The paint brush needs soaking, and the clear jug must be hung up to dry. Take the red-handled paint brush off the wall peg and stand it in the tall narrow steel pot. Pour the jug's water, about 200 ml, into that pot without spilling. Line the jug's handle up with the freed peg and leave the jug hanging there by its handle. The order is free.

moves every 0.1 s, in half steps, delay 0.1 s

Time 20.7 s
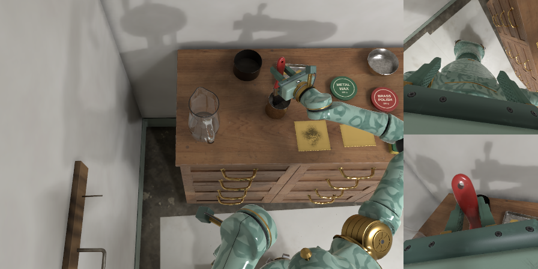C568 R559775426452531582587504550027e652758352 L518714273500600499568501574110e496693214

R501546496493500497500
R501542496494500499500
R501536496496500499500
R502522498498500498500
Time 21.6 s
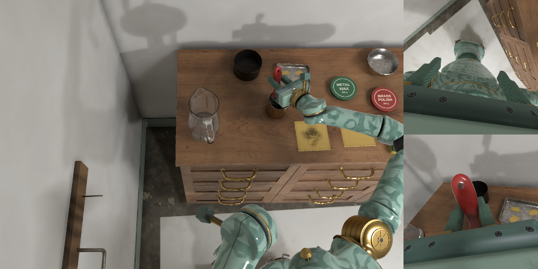C568 R559788426453537580587504550027e652760352 L518713273500600499568501574110e496693214

hold
hold
hold
R502496498
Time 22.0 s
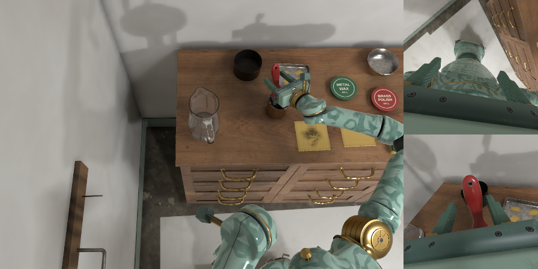C568 R559788425453537580587504550058e652760352 L518713273500600499568501574110e496693214

R507484491
R513466480500500500540
R517450465502498500540
R511442456502496500522
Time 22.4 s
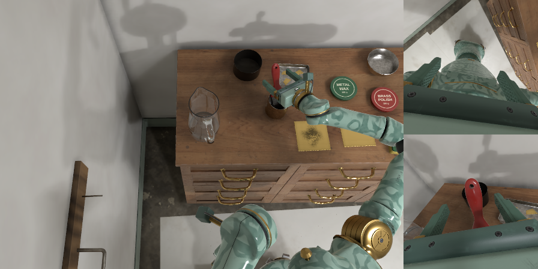C568 R561783423453537580587504550098e654760351 L518714273500600499568501574110e496693214

R479466447506486501500
R442494443511474504500
R422514444511468504500
R421520448511466504500
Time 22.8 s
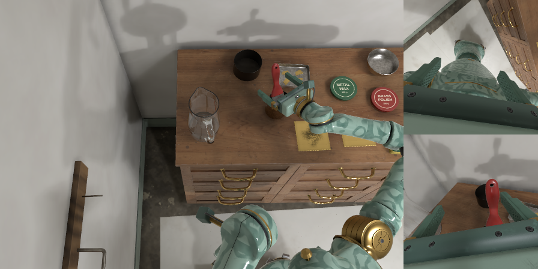C568 R554778411442532575579502561110e656761349 L518713273500600499568501574110e496693214

R430518455509466507500e480490515
R439512461507466507500e484490511
R448504466505464507500e484492511
R452502469503464508500
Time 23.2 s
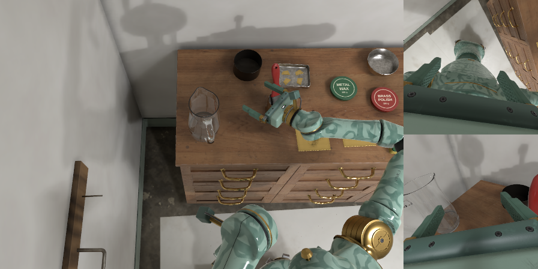C568 R539781402424525560562501579110e652759352 L518713273500600499568501574110e496693214

R457498471503464508500
R459498472503464506500
R459498470505464505500
R459500470503466508500
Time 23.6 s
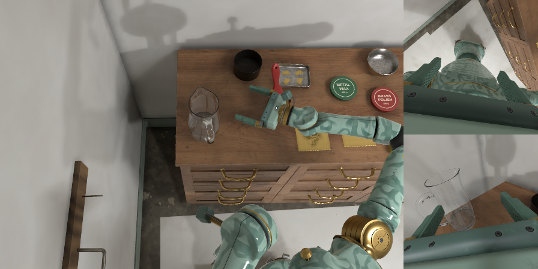C568 R530781396410520538539501592110e649758354 L518713273500600499568501574110e496693214

R461500472503466508500
R466498475503468506500
R474496480503476504500
R483496484501484504500
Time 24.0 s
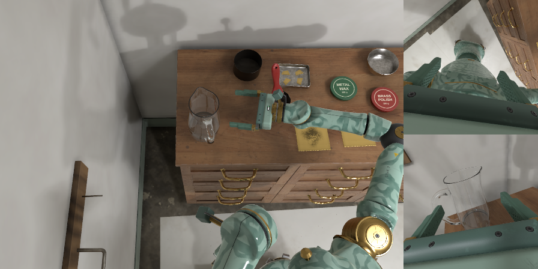C568 R521782390402516515516500599110e643761357 L518713273500600499568501574110e496693214

hold
hold
hold
hold
R490506504500492500500
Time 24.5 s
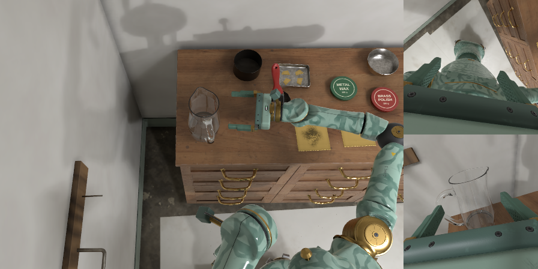C568 R520782389402514511511500599110e641763358 L518713273500600499568501574110e496693214

R477512508500486500500
R466520514500480500500
R460522515502476500500
R455520509500478500500
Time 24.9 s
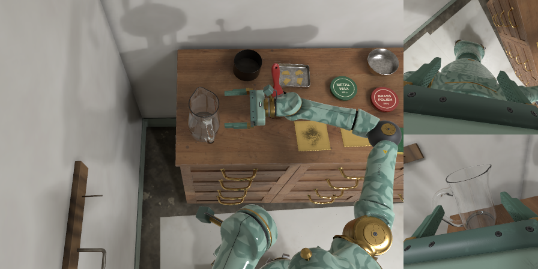C568 R514785391401515499499500600110e635764360 L518713273500600499568501574110e496693214

R454514503500484500500
R453510498500490500500
R451506496500494500500
R450506494500494500500
